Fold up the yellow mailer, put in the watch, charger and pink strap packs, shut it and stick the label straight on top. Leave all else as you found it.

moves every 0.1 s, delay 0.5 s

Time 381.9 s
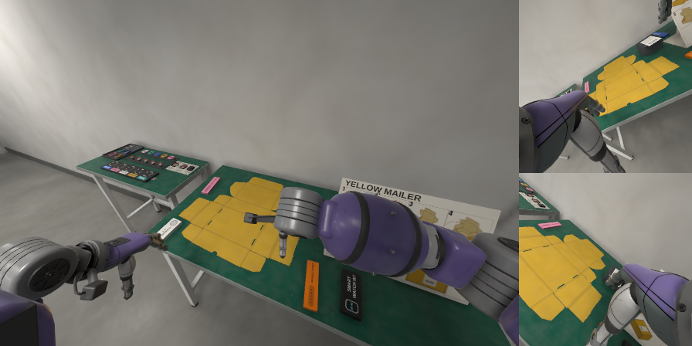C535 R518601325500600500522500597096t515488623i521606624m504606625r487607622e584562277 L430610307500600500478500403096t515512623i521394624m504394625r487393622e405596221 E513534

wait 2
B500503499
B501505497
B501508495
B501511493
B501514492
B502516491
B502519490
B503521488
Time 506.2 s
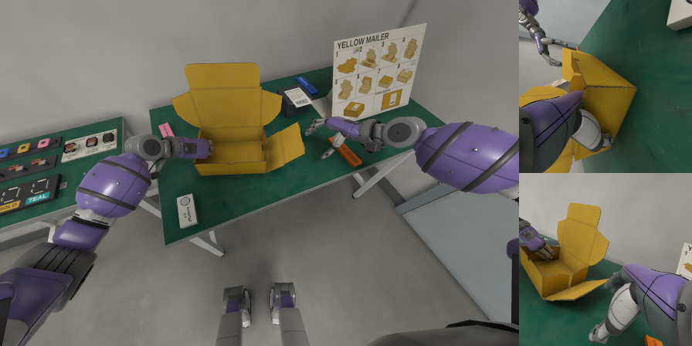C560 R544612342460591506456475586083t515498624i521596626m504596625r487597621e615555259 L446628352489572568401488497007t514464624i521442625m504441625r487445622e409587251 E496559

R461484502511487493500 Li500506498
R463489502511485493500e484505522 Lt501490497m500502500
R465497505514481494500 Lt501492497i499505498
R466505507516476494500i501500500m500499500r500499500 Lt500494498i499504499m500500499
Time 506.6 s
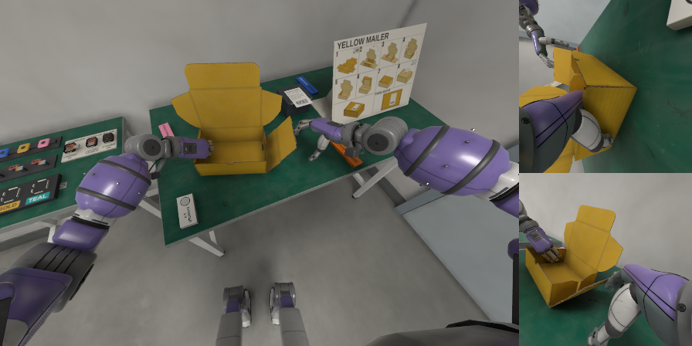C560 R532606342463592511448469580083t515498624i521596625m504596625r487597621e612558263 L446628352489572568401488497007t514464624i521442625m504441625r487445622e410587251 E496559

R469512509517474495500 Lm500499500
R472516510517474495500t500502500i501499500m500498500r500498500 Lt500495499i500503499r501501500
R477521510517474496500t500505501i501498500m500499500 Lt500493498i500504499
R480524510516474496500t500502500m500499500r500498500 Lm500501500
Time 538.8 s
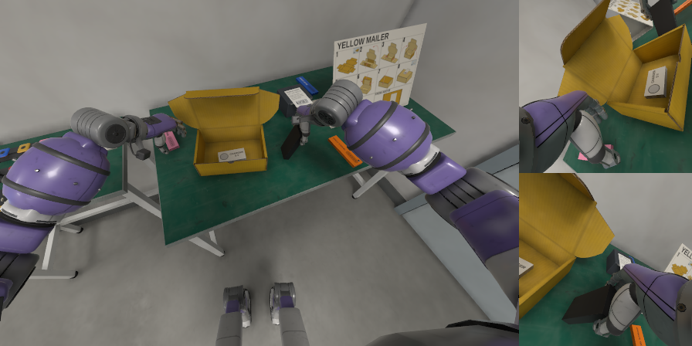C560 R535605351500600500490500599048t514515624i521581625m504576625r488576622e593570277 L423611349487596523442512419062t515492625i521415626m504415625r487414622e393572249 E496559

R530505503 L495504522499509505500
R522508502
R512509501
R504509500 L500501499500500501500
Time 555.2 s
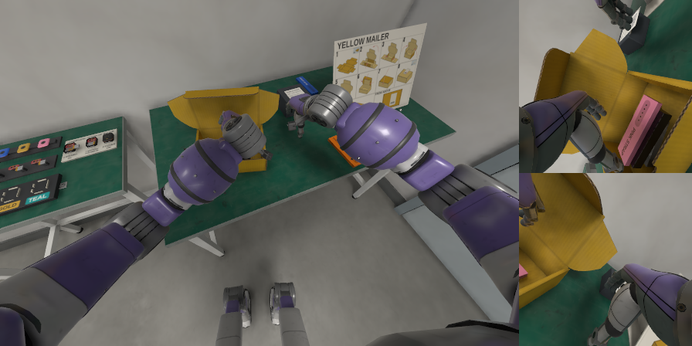C560 R530604362507596528468475591085t515496624i521597625m504597625r487597622e593571277 L471604346447581525482518403085t515503625i521403626m504404625r487403622e432589267 E496559

R496494495513484492500 L481494500508519507500
R495495496513485492500e511491495 L481494499507519507500
R495494496513485492500e510491496 L479493500507519508500
R495495497512485492500 L479493500507519508500
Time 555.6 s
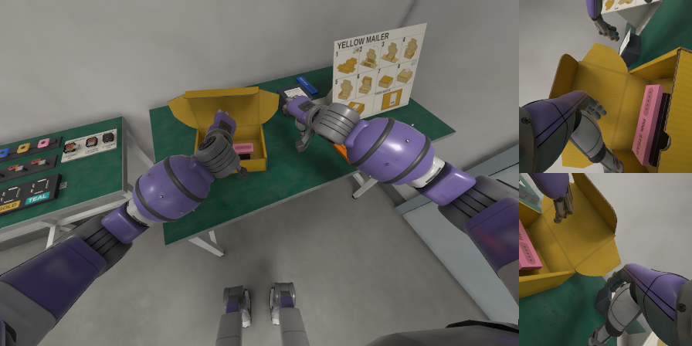C560 R528601359508588548447463576085t515496624i521597625m504597625r487597622e598570272 L465602347450571550456529415085t515503625i521403626m504403625r487403622e415586260 E496559

R496495497512485492500 L478492501507519507500
R496495498512485492500 L478492501506519507500
R496495498512485491500 L479493501506519508500
R495495499512485491500 L481493501506519509500
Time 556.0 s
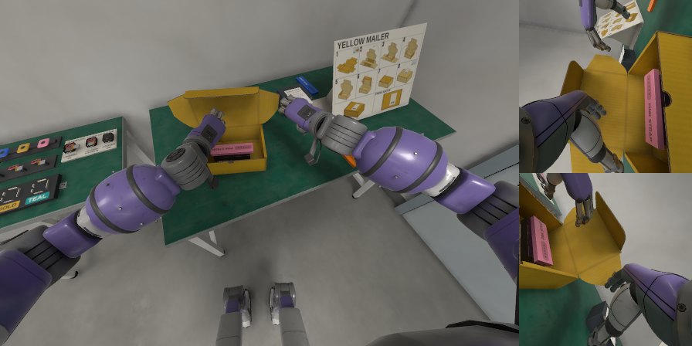C560 R526598358505576565428458555085t515496624i521597625m504597625r487597622e603567269 L458599347459559569432531434085t515503625i521403626m504403625r487403622e398576252 E496559

R496496499512484491500 L483495501506519509500
R496496500511484492500 L484495501505519509500
R496495500511484492500 L485496501505520509500
R496495500511484492500 L485495502505520509500
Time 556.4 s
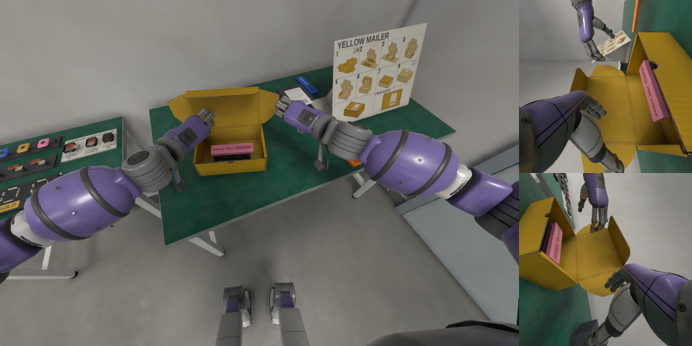C560 R524595357498563578413460530085t515496624i521597625m504597625r487597622e606564268 L449595348474548584414528457085t515503625i521403626m504403625r487403622e387565246 E496559

R496496500510483491500 L484494502504520509500
R495496501509483491500 L483493502503519508500
R495495502509483491500 L483493502502518507500
R494494502509483491500 L483493502501517506500
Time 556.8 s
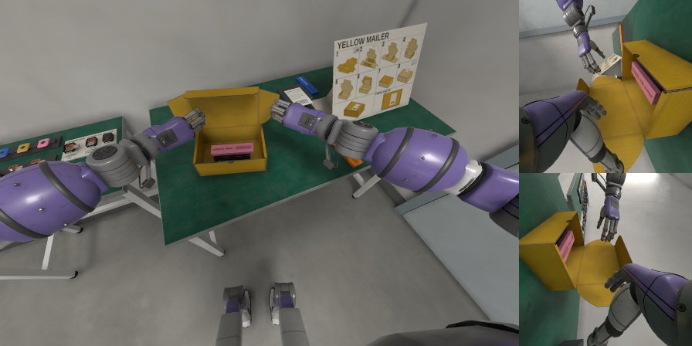C560 R522592357485549586405470500085t515496624i521597625m504597625r487597622e607559270 L442592349495538593402516488085t515503625i521403626m504403625r487403622e382557242 E496559

R494494502507484492500 L487495502500513504500
R495495502506486493500 L491497501500509503500
R496496502505489494500 L496498500500505501500
R497497501503492496500 L499499500
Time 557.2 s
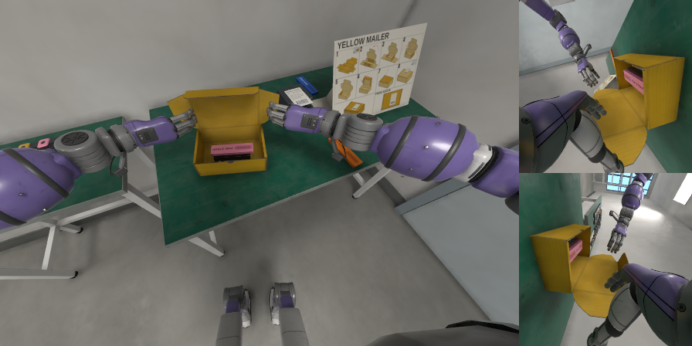C560 R519590357471540587404483476085t515496624i521597625m504597625r487597622e608551275 L437590349514534593401506513085t515503625i521403626m504403625r487403622e380552243 E496559

R498498500501496498500
R500500500
L500500500
hold
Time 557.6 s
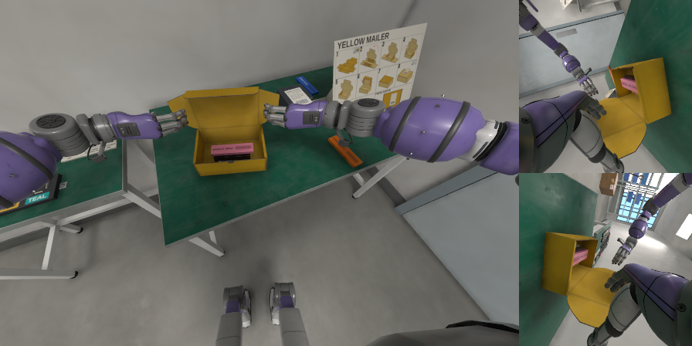C560 R517588358457535583411497455085t515496624i521597625m504597625r487597622e606545280 L432588350528534590404500529085t515503625i521403626m504403625r487403622e381551246 E496559

hold
hold
R499499500
hold
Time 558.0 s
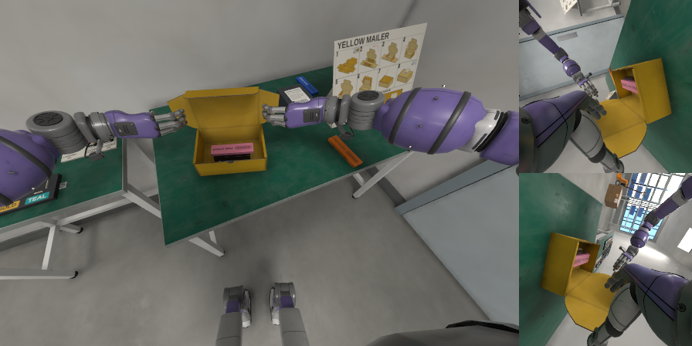C560 R516587358454534582413500451085t515496624i521597625m504597625r487597622e606544281 L433587350528534590405500530085t515503625i521403626m504403625r487403622e381551246 E496559

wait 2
R494504510 L504504511
R488509520 L507509522
R482513528 L510513532500501500500
R481513530t500502500i500498500m500497500r500498500 L510513534t500499500i500501500m500502500r500502500
R485510521t500504501i500497501m500499500 L509509524i500501500m500501500
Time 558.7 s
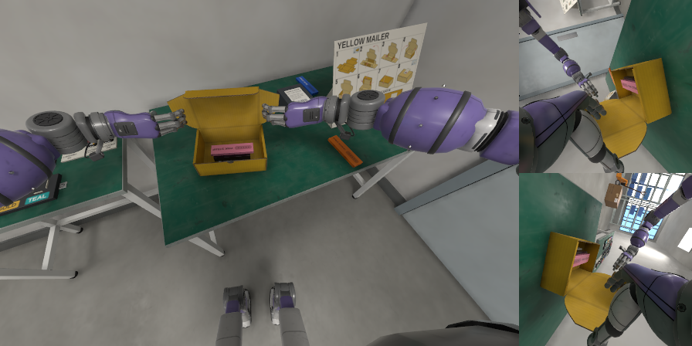C560 R516587359454534582413500451085t515496624i521597625m504597625r487597622e606544281 L432588350528534590405500530085t515503625i521403626m504403625r487403622e381551246 E496559

R491505509t500510501i500494501m500497500r500496500 L506505512t500493501i500504500m500503500r500505500
R496502502t500503500i500497500m500496500 L504501503t500497499m500504500r500503500
R496501500500501500500t500502500m500499500r500495500 L504501501t500498499i500503499m500505500r500504500
R497501499500502500500t500497499i500501499m500498500r500498500 L504501500500499500500t500499499i500503499m500504500r500504500
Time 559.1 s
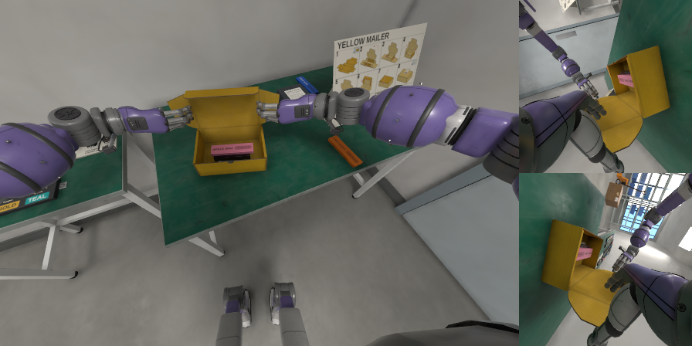C560 R510592368453534582413500450085t515497624i521596625m504597625r487597622e596548289 L436592361529534589405500531085t515503625i521403626m504404625r487403622e387557257 E496559

R496500498500503500500t500501499i500496500m500495500r500495500 L504501499500497500500t500495500i500504500m500505500r500504500
R497500496500508500500i500495500m500495500r500496500 L504501496500492500500t500494500i500505500r500504500
R497500494500513500500t500504500i500495500m500495500r500495500 L505500494500487500500t500494500m500502500r500505500
R496500492500518500500t500501500i500495500m500495500r500496500 L505500493500482500500t499500500m500502500r500501500
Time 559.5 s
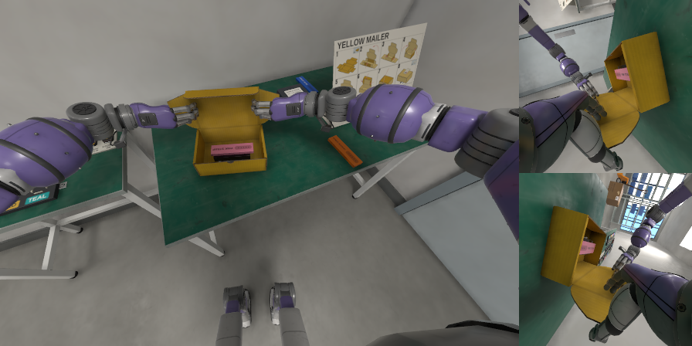C560 R507593371454534582413500451075t515503625i521592626m504593625r487592621e593550291 L438593364529534589405500531076t515499624i521408625m504409625r487408622e390558260 E496559

R495500491500520500500t500505501i500499500m500499500r500496500 L506500492500480500500t500501500i500506500m500505500r500504500
R495500490500521500500t501513500i500495500m500498499 L507499493500479500500r500505500
R495500491500520500500t501523499i500492500m500497499 L507499494500480500500i500506500m500505500
R494500491500515500500t501523498i500491499m500496499 L506499494500484500500i500504500m500505500r500505500
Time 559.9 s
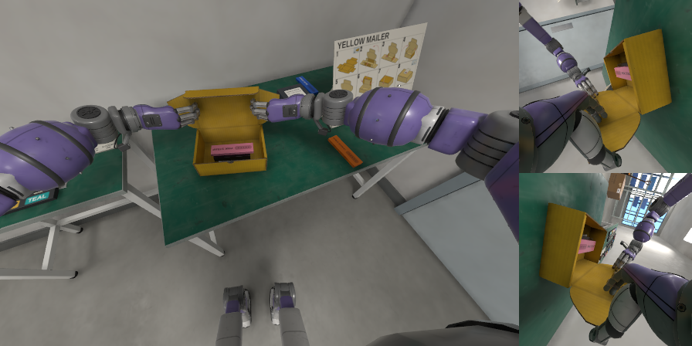C560 R506593370463534586408500461070t515503624i521587625m504588625r487587621e594550289 L440594363519534592402500521067t515495624i521413625m504413625r487411622e388558257 E496559

R494500491500509500500t501522497i500489499m500492500r500498500 L505500492500490500500t500490501i500503500m500501500r500507500
R494500490t502519497i500489499m500490500r500493500 L505501491t500480500i500506499m500502499
R494500490500499500500t501513498m500491500r500489500 L506501491500501500500t501473499i500510499m500503499
R495500491501496500500t501510498i500493499m500493499r500489500 L506500493500504500500i500508499
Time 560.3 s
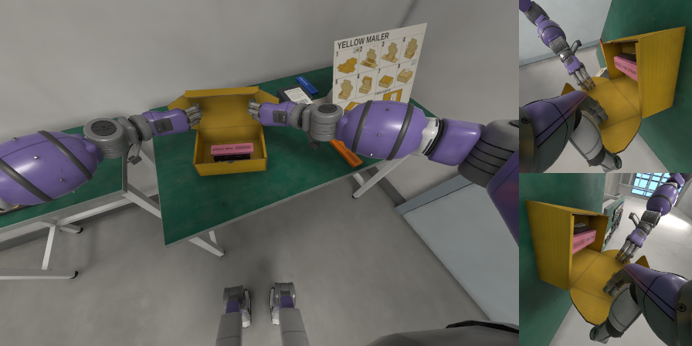C560 R505593366492535593400500491053t515514624i521580625m504584625r488584621e595553288 L441593360490534594401500489065t515499624i521419625m504418625r488416622e384551255 E496559

R495500492500495500500t500504499i500498499 L506500494500505500500t501483497i500509499m500507499r500504500
R495500492t500505499i500498500 L506500494t501487497i500508499m500509499r500509500
R495500492500498500500t500502499i500501500 L506500494500502500500t500493499i500505500m500507500
R495500493t500505498i500499500 L506500495t500493499i500503500
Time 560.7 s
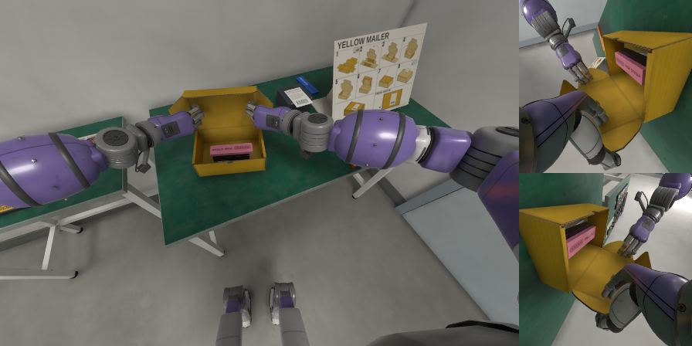C560 R504593363495534594400500495025t516531622i521568624m504573624r488575622e594555288 L443594357486534593401500485043t515482624i521428624m504422624r488422622e383547256 E496559

R495500495t500503499i500501500 L506500496500501500500t500497499i499500500
R495500495t501505499i500499500 L506500497t500495499i500501500
R495500496t500502499i500501500 L505500497t500498499i500499500
R496500496t501505499i500499500 L505500497t500495499i500501500
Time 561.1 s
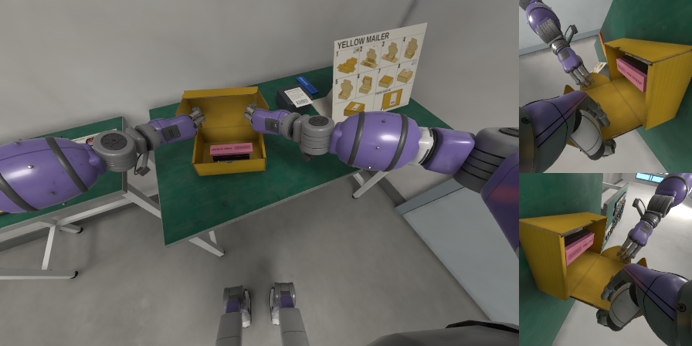C560 R502593360492534594400500491022t516531622i521566624m504571624r488570621e595555287 L445594354490534593401500489024t516472622i521436623m504430624r488430622e382547254 E496559

R496500497t500502499i500501500 L505500498t500498499i500499500
R496500497t500505499i500499500 L505500498t500495499i500501500
R496500498t500502499i500501500 L503500499t500498500i500499500
Rt500505499i500499500 L502500499t500495499i500501500
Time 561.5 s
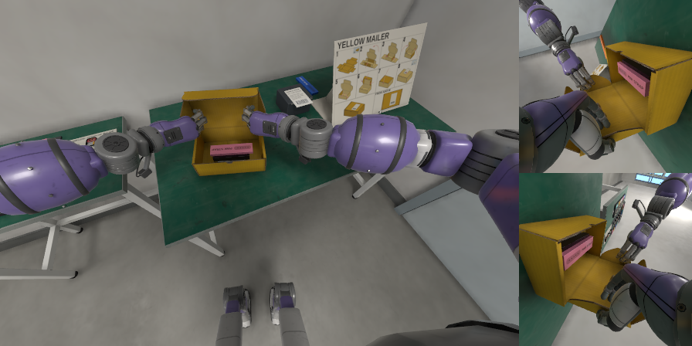C560 R500593358491534594400500491021t516532622i521566624m504571624r488570621e594556287 L447594353490534594401500490023t516472623i521437624m504431624r488431622e382547254 E496559

Rt501506498i500498499m500499500 Lt501494498i500502499
Rt501512497i499492499m500494500r500499500 L501500500t501486496i500509498m500508499r500502500
Rt501512497m500493500r500494500 Lr500507500
Rr500494500 Li500507499m500507499r500507500
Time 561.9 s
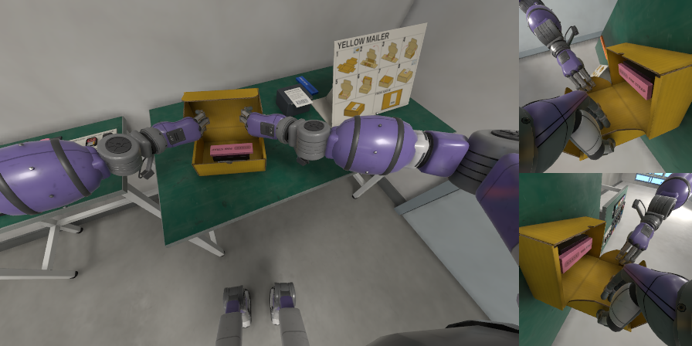C560 R498593357491534594400500491022t516531622i521566624m504571624r488570621e593556287 L449594352490534594401500490023t516472623i521436624m504431624r488431622e383547255 E496559

Rt501509498i500495499m500495500r500493500 Lt500491498i500505500m500505500r500508500
Ri500496499m500496499r500495500 Li500504500m500504500
Rt500507498i500496499m500496499r500496500 Lt500492498i500504499m500504500r500505500
Rt500508497i500496499m500496499r500496500 Lt501491497i500506498m500505499r500505500
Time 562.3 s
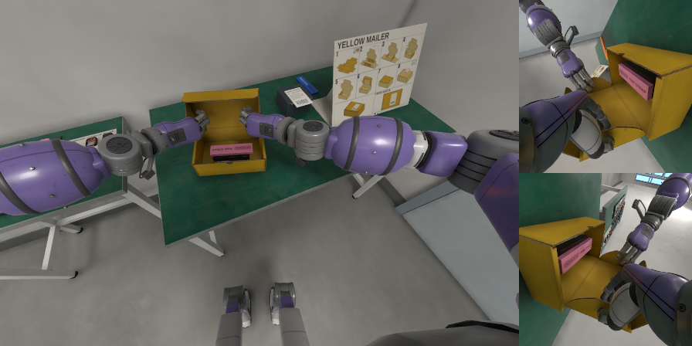C560 R499593357491534594400500491008t516539620i520559623m504565624r488567622e593556287 L449594352490534594401500490007t516463621i521444622m504438623r488435622e383547255 E496559

Ri500495499m500497500 Lt501490497
Rt501509497r500497500 Lt501490497i499507499m500503500r500503500
R499501499i500494499m500498500 L501501499t501489496i499508498m500502500r500503500
R500505493504500501500t501510497i500493498m500498500r500498500 L501505493504500501500t501489496i499509497m500503500
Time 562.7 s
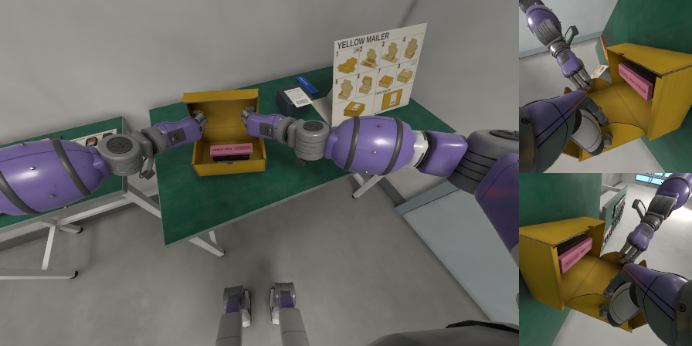C560 R499593357491534594400500491002t516542621i520557623m504561623r488561622e593556287 L449594352490534594401500490002t516461621i521446623m504442623r488442622e383547255 E496559

R501511486508500501500t501510496m500497500r500498500 L502511487508500501500t501487496i500510497r500503500
R502518482510500501500t501511496i500492497r500498500 L502518482510500501500m500503500
R501521482511500501500t501512496r500498500e500533474 L502520482511500501500t501486495r500502500
R501521485510500501500i500491497r500498500 L501521485510500501500t501484494i499511496m501503500r500503499
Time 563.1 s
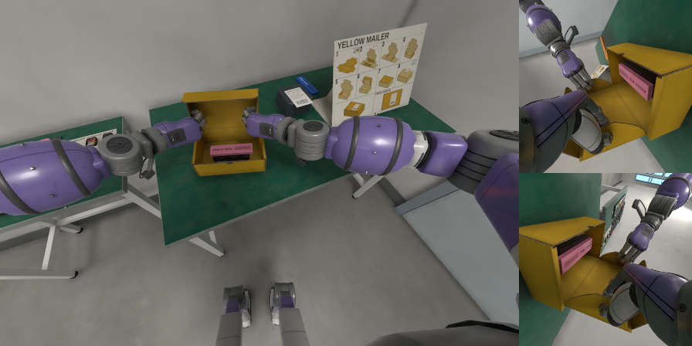C560 R499593357491534594400500491000t516542621i520556623m504557623r488558622e593556287 L449594352490534594401500490000t516461621i520447624m504446623r488446622e383547255 E496559

R501519488509500501500t501512495m500498500 L502519488508500501500t502483494
R501512493t502513495i499490497m500497500r500498500 L501512493505500501500i499512495r500503498
Ri499489496 Lt502483493r500502499
Rm500497499
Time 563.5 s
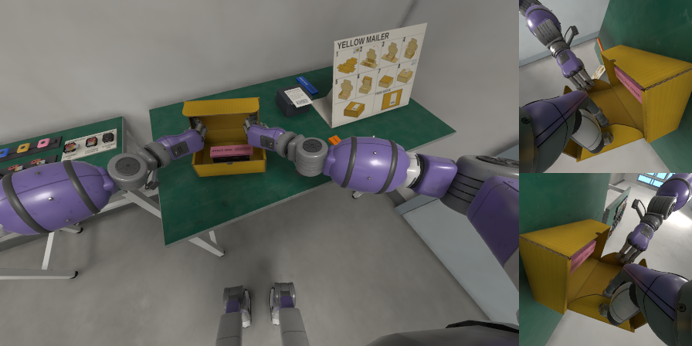C560 R499600350491520598400500490000t516543622i521556624m504556623r488555622e594568279 L450600346490520598401500490000t516461622i521448625m504448623r488449622e384557248 E496559

R499502500t502515494i500489496m500497499r500497499
hold
hold
R500501501 Lt501487495i499510496r500501500
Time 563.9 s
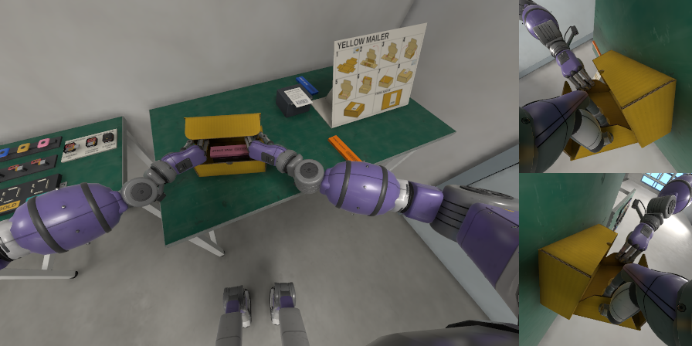C560 R499603348490514599400500490000t516542622i521556624m504555624r487554622e593575273 L450603343490513599401500490000t516461623i521448625m505448624r487450621e385562244 E496559

Lt500495499i499503499m500501500
Lt500501500i500499500m500499500r500499500
L500501500t500499500
L499500500i501500500r500500499
L499500500t500499499i500499500r500499500
Ri499488495 L499500500t501501499i500498500m500497500r500497500
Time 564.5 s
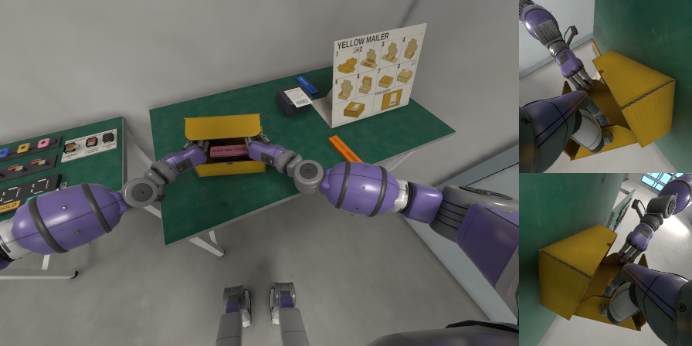C560 R499603348490514599400500490000t516542622i522555625m504555624r487553622e593575273 L450604343490514599401500490001t516463623i521447625m505448624r487450622e385562245 E496559

L499500499t501503499i500496500m500496500r500496500
L499500498t501501499i500498500m500497500
L499500491t500507500i500490500m500491501r500491500
Rt503516493i498488495 L500500481t500504500i500494500m500494501r500490500
L499499469500499498500t499511501i500489500m500489501r500487500
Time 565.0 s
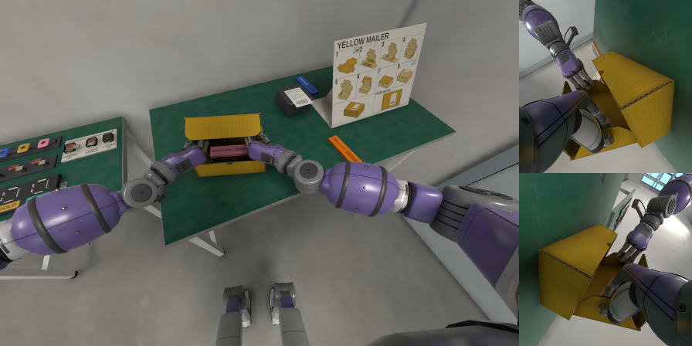C560 R499603348490514599400500490000t516542622i522555625m504555624r487553622e593575273 L450604343490514599401500490003t516465623i522446625m505447624r487449621e385562244 E496559

L496497462500497495500t499513500i499488500m499487500r500486500
L481490467501490486500t499516501i499484500m499483500r501485500
L467482479501482475500t500516500i500483500m500482500r501483500
Rr500499500 L466475494498478468500t500514500i500484500m500484500r500484500
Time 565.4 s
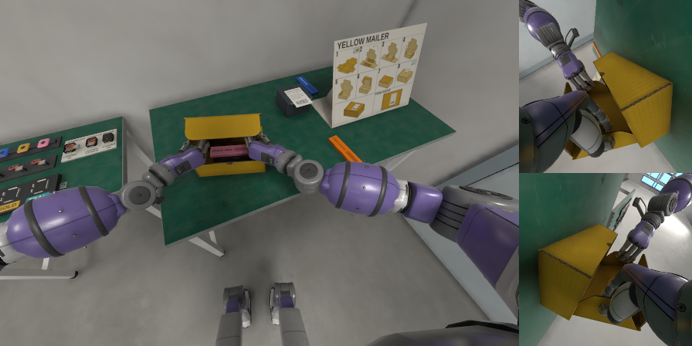C560 R499603348490514599400500490000t516542622i521555625m504554624r487553622e593575273 L449604339490514599401500490018t516472623i522438625m505439625r487440621e384561242 E496559

L475471505494479467500t500508500
L488469515490481470500t500503500
L499469520486483473500r500498500e500496514
L507470522482485475500
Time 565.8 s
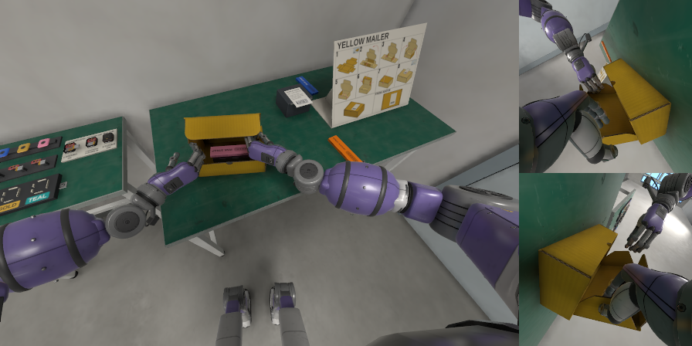C560 R499603348490514599400500490000t516542622i520555625m504555624r487553622e593575273 L442600326480517596405519477052t515488624i521421625m504421625r488422621e380555233 E496559

L512473521480486477500
L515476520478487479500
L517479518476489481500
L522482517473489481500
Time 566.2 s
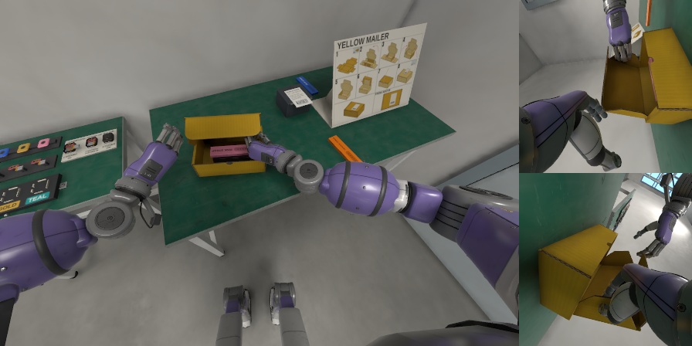C560 R499603348490514599400500490000t516542622i520555625m504555624r487553622e593575273 L435588330466541585431550448070t515496624i521411625m504411625r487411621e379552234 E496559

L528486515470487480500e526502558
L537491514467486481500e538501565
L544492514464485482500e550499569
L546494513464483484500e558496565
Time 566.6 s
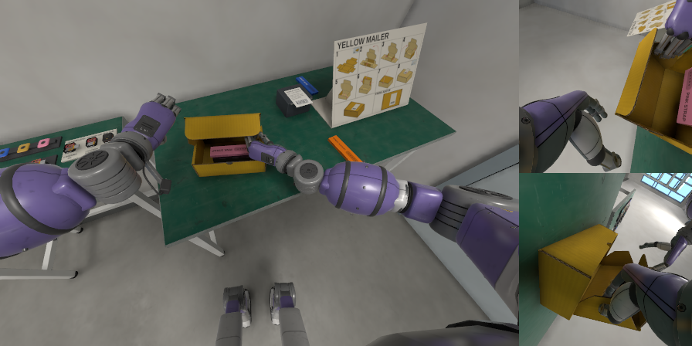C560 R499603348491514599400500490000t516542622i520555625m504555624r487553622e593575273 L442578338471577556461545419070t515496624i521411625m504411625r487410621e382554247 E496559

L545497513466480487500t500498500i500502500m500502500r500502500e560493556
L534509511475484491500
L523520509483489494500t500496500i500503500m500503500r500503500
L510524505491494497500t500496500m500501500r500503500
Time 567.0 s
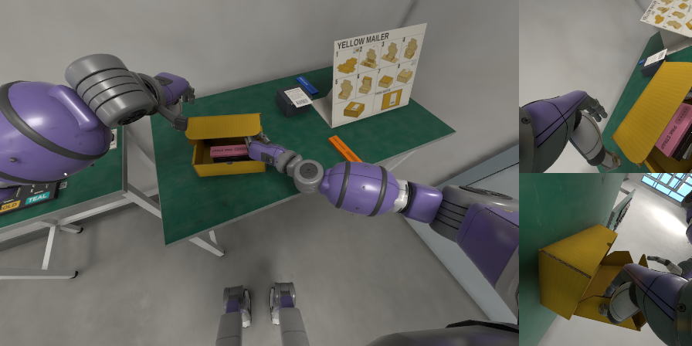C560 R499603348491514599400500491000t516542622i520555625m504555624r487553622e593575273 L458575343488599509488507401070t515496624i521411625m504411625r487410621e397555273 E496559

Rt504517492m500498499r501499500 L503518502496498499500t500490500i500505500m500502500r500504500
R500501500 L499512500499500500500t500499500i500501500m500500501
Rt504516494 L499508500499500500500t500492500i500505500m500503500
Rt503514494m500499500r499500500 L499505500499500500500t500502500i500501500m500503500
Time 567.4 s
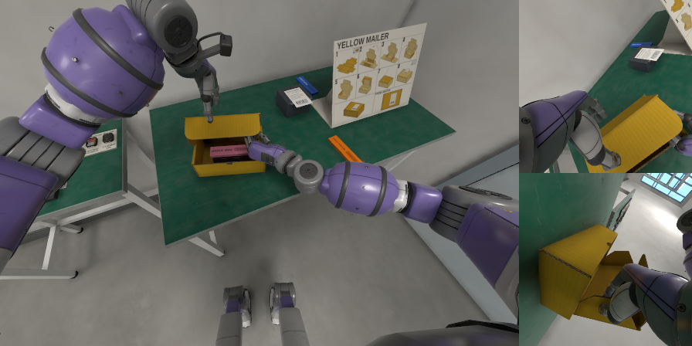C560 R499603348490514599400500490000t516542622i520555625m504555624r487553622e593575273 L471578345501597476506476403066t515494624i521413625m504413625r487412621e416554289 E496559

R501501500t502510496i500491497r499500500 L500504499499500500500
Rt501504499i500497499r501500500 Li500499500
R501501500t500500499i500500499m500500499r501500500
R501501499t500499500i500501500m500501500r501501500
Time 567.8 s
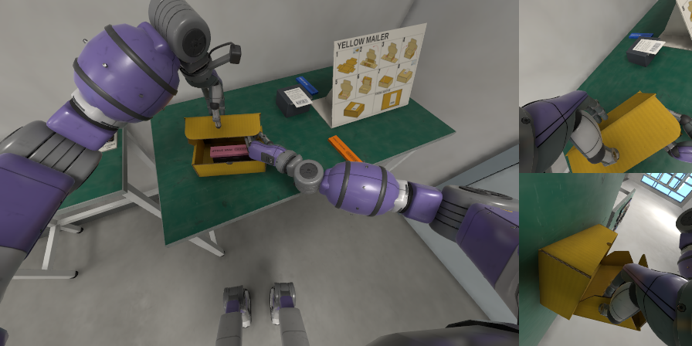C560 R499603348491514599400500490000t516542622i520555625m504555624r488553623e593575273 L472584345502596472508472404058t515488624i521416625m504414626r487416621e418556289 E496559

R501501499t500502499i500499500m500500499r500499500
R502500495t501502499i500501500m500501500r500501500
R502500489t501499499i500504500m500504500r500504500
R503500475t501489500i500510500m500511501r500515500
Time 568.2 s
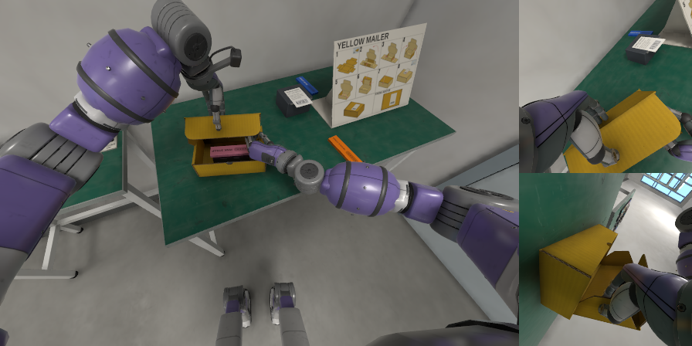C560 R500603348491514599400500490000t516541623i520556625m504555624r488554623e593575272 L472585345502596471508471405057t515489624i521417625m504417625r487416621e418556289 E496559

R507500463t500480501i500515501m500516501r500519500
R520497464t500475501i501515501m500515501r500513499e524492478
R533495474t499485501r500509499e530483476
R537494484t499496501m500505500e530479477
